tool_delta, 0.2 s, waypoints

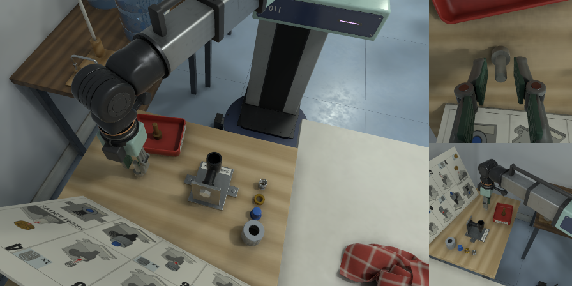R -165 569 306, 0 100 0, 96 0 -28, 29. Camera 617, 1 84 54, 100 -2 0

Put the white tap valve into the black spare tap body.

R500500499500500499481
